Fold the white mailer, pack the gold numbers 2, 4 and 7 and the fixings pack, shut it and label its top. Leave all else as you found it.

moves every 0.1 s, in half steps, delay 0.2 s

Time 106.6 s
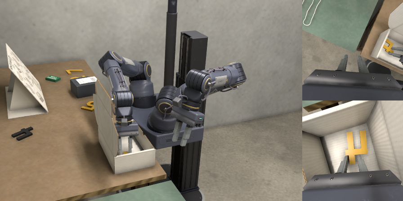C526 R477708554505595470401500483031e455639647 L527667514475594478434500575030e587630588

R501488502
R501462502
R501428502
R499406503
R501392502
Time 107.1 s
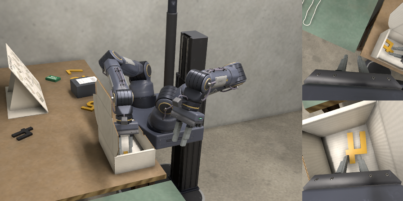C526 R477704554505595470401500483031e455638647 L527667514475594478434500575030e587630588

R501386502
R501408502
R499452503
hold
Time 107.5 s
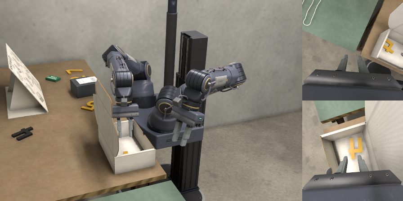C526 R478683554505595470402500483031e460632649 L527667514475594477434500575030e587630588

hold
hold
hold
R487498548502508499540e460472539
R475498594504516498540e431442579
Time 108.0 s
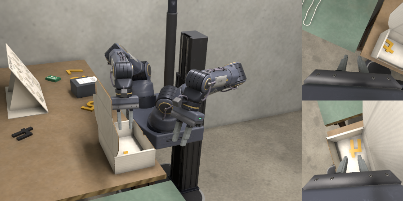C526 R478677554505595470401500483031e462631649 L527667514475594478434500575030e587630588

R466494624504520498540e427430606
R466498633505520497540
R464496638507522496535
R463496641507522496500
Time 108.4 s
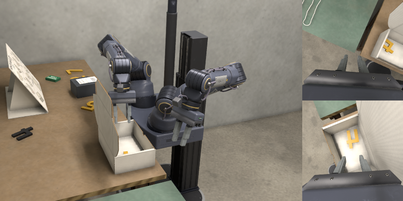C526 R473676570503596471400501492049e451621662 L527667514475594478434500575030e587630588

R462496644507524496500
R463498641507522496500
R463498641507522496500e502464630
R461496642507524496500e515468632
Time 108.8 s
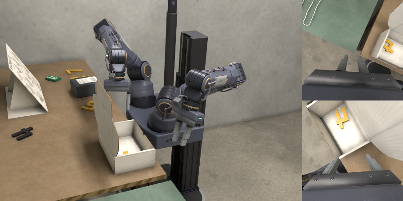C526 R465675598501597474400503508084e444609688 L527667514475594478434500575030e587630588

R461498638507524496500
R458500635507522496500
R452502638507522496500
R448502633505522497500
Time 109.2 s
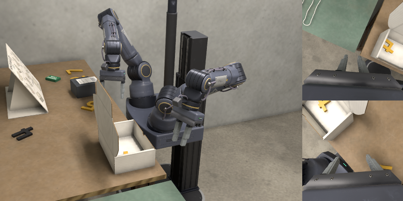C526 R457675627499598478403504525084e447602715 L527667514475594478434500575030e587630588

R446504634505522497500
R444504635507522496500
R445504632508522498500
R445504632508522498500
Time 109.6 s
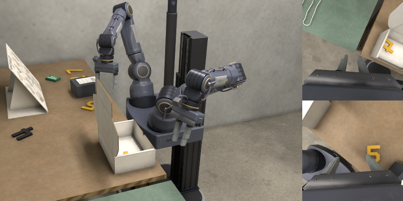C526 R446675655498598482409505540084e467597738 L527667514475594478434500575030e587630588

R443504633505522497500
R442504636505524497500
R442504636508524498500
R442504636508522498500
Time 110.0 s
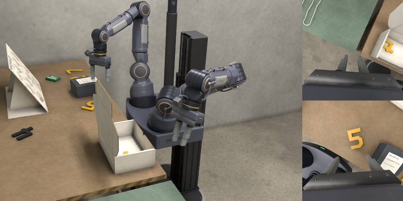C526 R435676682497599487416505555084e489596743 L527667514475594478434500575030e587630588

R443504633506522499500
R442504634506524499500
R443504633507522496500
R443504633507522496500
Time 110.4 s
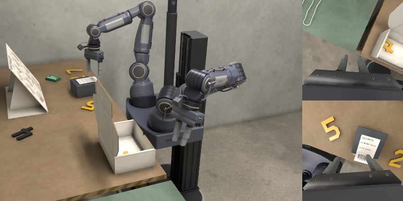C526 R423677710497600491427504568084e495596741 L527667514475594477434500575030e587630588

R443504633508522498500
R442504636508524498500
R445506632506522499500
R450508621506520499500
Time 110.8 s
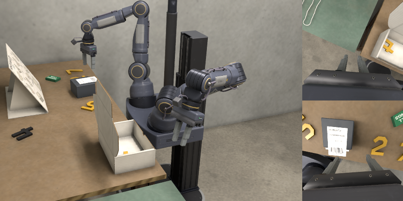C526 R414677733499600495437503578084e487595740 L527667514475594477434500575030e587630588

R459510594506514499500
R472512560504510500500
R485516532
R493518513
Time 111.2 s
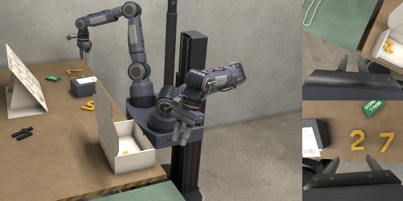C526 R402678760500600499451501587084e475597743 L527667514475594477434500575030e587630588

R497514504
hold
hold
R500508500
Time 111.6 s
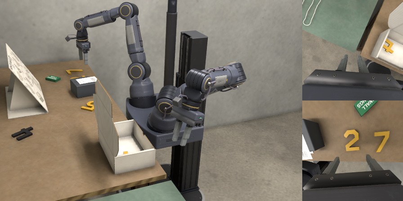C526 R400681765500600500453500588084e471598744 L527667514475594477434500575030e587630588

R499548498
R499592498
R500610500500498500500
R498598501
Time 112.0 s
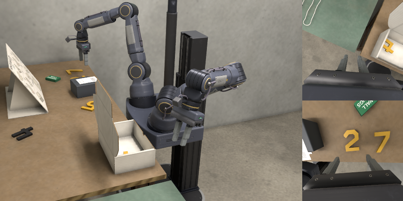C526 R400683765500600500453500588084e470598744 L527667514475594477434500575030e587630588

R500578500e466518518
R500560500
R501534502
R500512500
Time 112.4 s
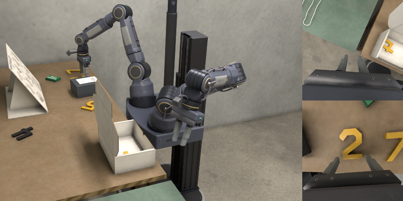C526 R400705764500600500452500588084e462602747 L527667514475594477434500575030e587630588

hold
hold
R500502500500500500460
R500502500500500500460
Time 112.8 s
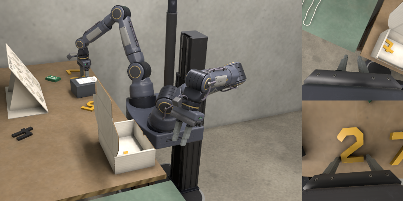C526 R400709765500600500452500588084e460603748 L527667514475594477434500575030e587630588

R500502500500500500460
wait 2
R500500500500500500460
R500498500500500500490
R500478500500500500490
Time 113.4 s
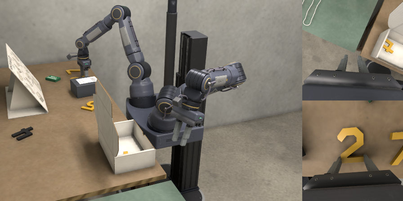C526 R400709764500600500452500588067e460603748 L527667514475594477434500575030e587630588

R500454500500500500490
R500426500
R500412500
R500400500
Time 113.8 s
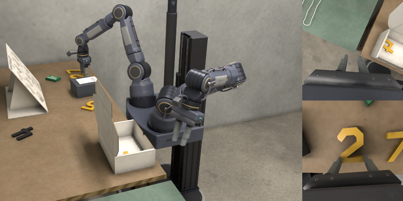C526 R400702764500600500452500588067e463602747 L527667514475594477434500575030e587630588

R500402500
R500436500
hold
hold
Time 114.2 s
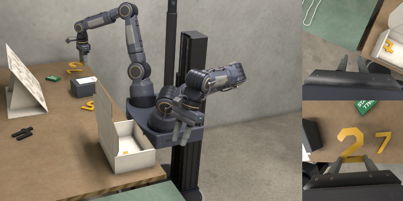C526 R400682764499600500452499588067e471598744 L527667514475594477434500575030e587630588

hold
hold
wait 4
R521502450
R544500398
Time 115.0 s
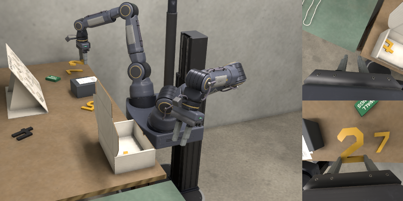C526 R400681764500600500452500588067e471598744 L527667514475594477434500575030e587630588

R556496369
R557498371
R555498372
R554498370
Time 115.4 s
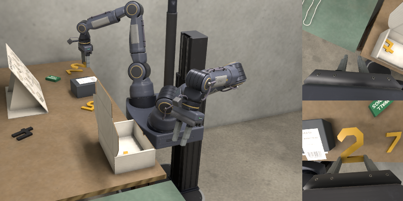C526 R407681748499600501452499588067e481596741 L527667514475594477434500575030e587630588

R555498372
R555500372
R556500369
R554498370
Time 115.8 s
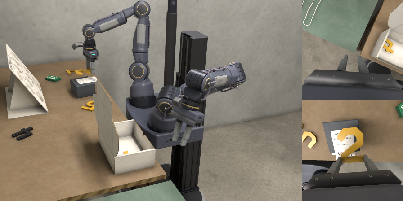C526 R419681721499600501452499588067e490595741 L527667514475594477434500575030e587630588

R556498369
R555498372
R554498370
R555498368
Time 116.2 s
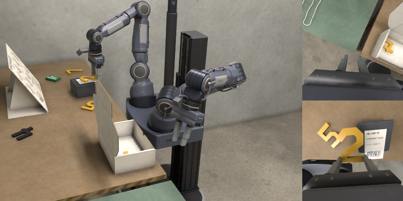C526 R430680695499600501452499588067e486596743 L527667514475594477434500575030e587630588

R554498370e381514458
R554498370
R553498373
R554498370
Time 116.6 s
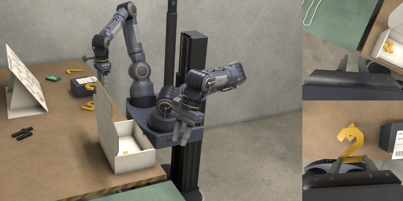C526 R441680671499600501452499588067e466598738 L527667514475594477434500575030e587630588

R556498369
R555500372
R553500373
R554498370e490532368
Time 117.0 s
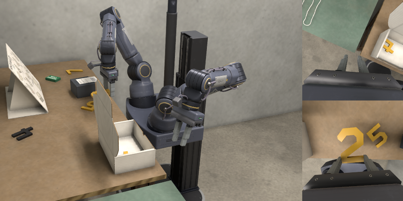C526 R453679641500600501452499588067e447602716 L527667514475594477434500575030e587630588

R555498372e504536369
R553498373e519538373
R554498370e536542375
R553500373e550548379
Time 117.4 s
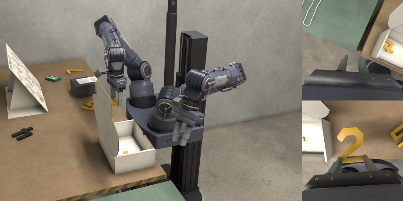C526 R464678618500600501452499588067e445608689 L527667514475594477434500575030e587630588

R550504379e561554387
R546510386e567560395
R538528408
R524552438
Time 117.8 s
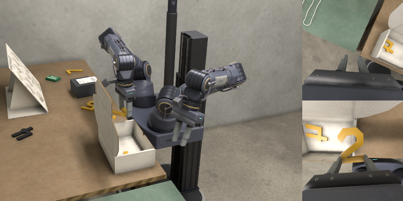C526 R476678589500600501452499588067e455618663 L527667514475594477434500575030e587630588

R508576469
R502592490
R498592501
R499582503
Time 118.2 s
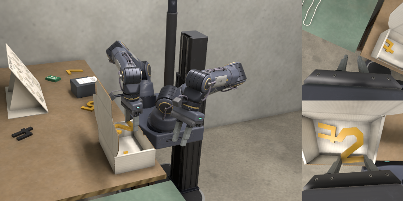C526 R483688574500600501452499588067e463629649 L527667514475594477434500575030e587630588

R498570501e484526490
R498550501
R499528503
hold
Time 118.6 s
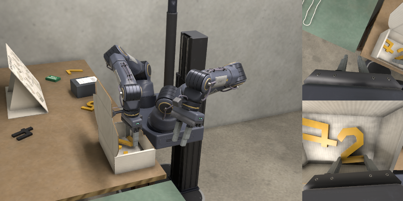C526 R482705574500600500452499588067e460633647 L527667514475594478434500575030e587630588

R499504503
hold
R499504503500500500513
hold
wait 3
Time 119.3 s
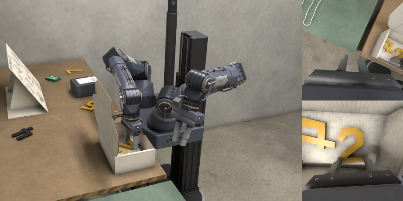C526 R483708574500600500452499588067e459635647 L527667514475594478434500575030e587630588

hold
R501498502
R501474502
R501444502
R500416500
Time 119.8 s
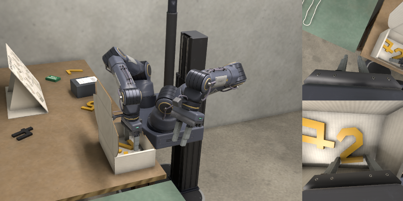C526 R482708574500600500452500588080e459635647 L527667514475594478434500575030e587630588

R498400501
R501388502
R501392502
R502428504
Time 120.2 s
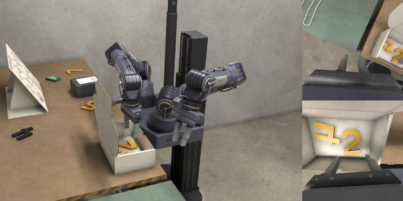C526 R482690574500600500452500588080e462630649 L527667514475594478434500575030e587630588

R499474503
R497500504500500500500
hold
hold
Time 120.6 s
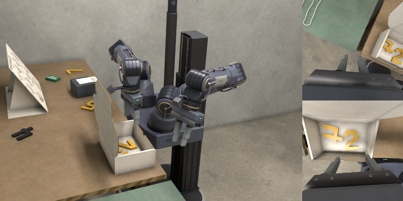C526 R483677574500600500452500588080e467626650 L527667514475594478434500575030e587630588

R500502500
hold
R489502526500502500460e473488521
R467502571500504500460e435458566
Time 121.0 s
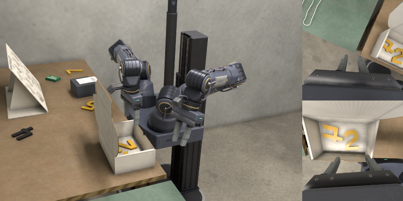C526 R483677574500600500452500588080e466626650 L527667514475594478434500575030e587630588

R448500608500506500460e417438600
R442500623500506500460
R442502627500508500500
R441502630500508500500
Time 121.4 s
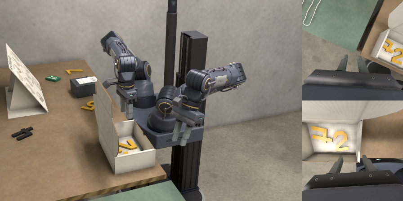C526 R477677586500600500454500589061e456619661 L527667514475594478434500575030e587630588

R442500627502508499500e464460625
R440500631502508499500e473466629
R441502630502506499500
R443502629502506499500
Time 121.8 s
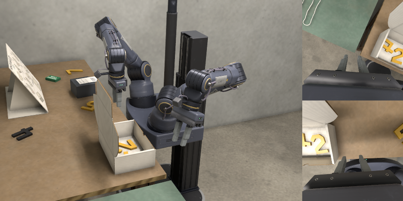C526 R464678612499600500459500591040e446608687 L527667514475594478434500575030e587630588

R441502628502508499500
R441500625500508500500
R441500625500506500500
R441502628502506499500
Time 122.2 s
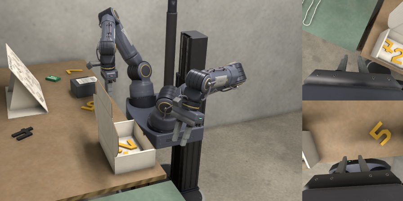C526 R452678639500600500464500593035e447602715 L527667514475594478434500575030e587630588

R441502628502508499500
R441500625502508499500
R441500628500508500500
R441502628501506502500
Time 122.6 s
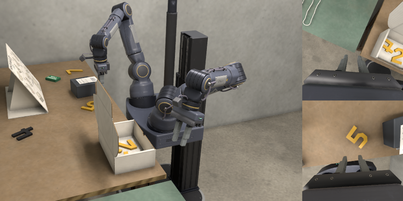C526 R438678668500600499470501595035e463598736 L527667514475594478434500575030e587630588

R441502628503506501500
R438502627503508501500
R438502627500508500500
R440502626500506500500
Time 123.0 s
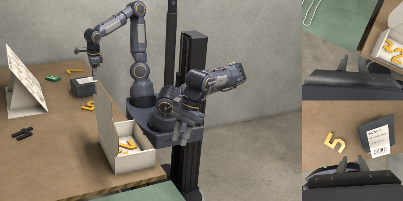C526 R426678694500600500475500597035e481596743 L527667514475594478434500575030e587630588

R440502626503506501500
R437502630503508501500
R438502627503508501500
R439502625500508500500
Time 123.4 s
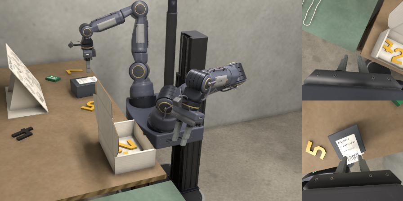C526 R414678720500600500480500598035e485595742 L527667514475594477434500575030e587630588

R438502627500508500500
R440502626503506501500
R439504629503506501500
R439504625501508502500
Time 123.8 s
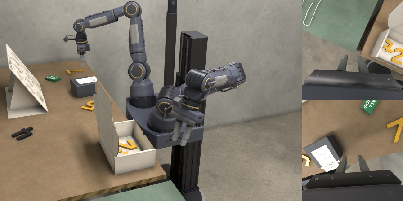C526 R401678747500600499485501599035e477596742 L527667514475594477434500575030e587630588

R439504625501508502500e428536535
R440502624502508499500
R442504623502508499500
R446506612501506502500
